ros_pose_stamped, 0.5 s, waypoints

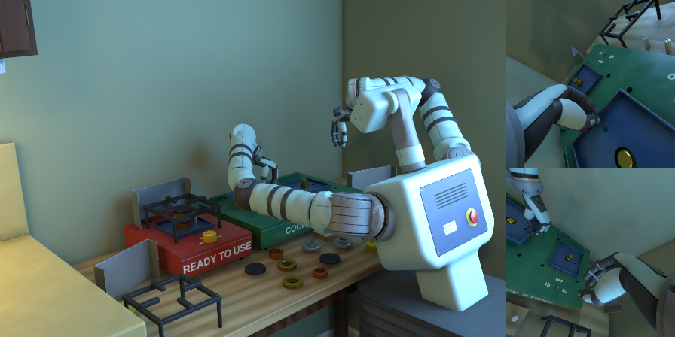R 471 -101 271, 0 0 -100, 94 -34 0, 16, tips 12 25 104, 20 54 105, 5 53 105. L 646 48 124, 1 3 -100, 6 100 3, 0, tips 13 -35 103, 19 -44 104, 6 -44 105. Base. Camera -732 1233 724, 74 -61 -28, -64 -77 -4
right_pose: {position: {x: 0.4707, y: -0.1014, z: 0.2706}, orientation: {x: 0.819, y: 0.574, z: 0.000, w: 0.002}}
right_gripper: {position: 0.0162}
right_thumb: {thumb_x: 0.0124, thumb_y: 0.0247, thumb_z: 0.1045}
right_index: {index_x: 0.0202, index_y: 0.0538, index_z: 0.1053}
right_middle: {middle_x: 0.0053, middle_y: 0.0534, middle_z: 0.1052}
left_pose: {position: {x: 0.6464, y: 0.0484, z: 0.1237}, orientation: {x: 0.029, y: 0.999, z: 0.015, w: 0.005}}
left_gripper: {position: 0.0000}
left_thumb: {thumb_x: 0.0127, thumb_y: -0.0353, thumb_z: 0.1032}
left_index: {index_x: 0.0194, index_y: -0.0445, index_z: 0.1038}
left_middle: {middle_x: 0.0055, middle_y: -0.0436, middle_z: 0.1047}
base: {forward: 0.0000, left: 0.0000, turn_left: 0.000}

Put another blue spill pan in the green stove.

right_pose: {position: {x: 0.4708, y: -0.1013, z: 0.2705}, orientation: {x: 0.819, y: 0.574, z: -0.001, w: 0.003}}
right_gripper: {position: 0.0161}
right_thumb: {thumb_x: 0.0125, thumb_y: 0.0242, thumb_z: 0.1047}
right_index: {index_x: 0.0202, index_y: 0.0541, index_z: 0.1055}
right_middle: {middle_x: 0.0052, middle_y: 0.0530, middle_z: 0.1054}
left_pose: {position: {x: 0.6458, y: 0.0480, z: 0.0991}, orientation: {x: 0.029, y: 0.999, z: 0.016, w: 0.004}}
left_thumb: {thumb_x: 0.0147, thumb_y: -0.0735, thumb_z: 0.0751}
left_index: {index_x: 0.0154, index_y: -0.0246, index_z: 0.0920}
left_middle: {middle_x: 0.0023, middle_y: -0.0217, middle_z: 0.0878}
base: {forward: 0.0000, left: -0.0001, turn_left: 0.000}
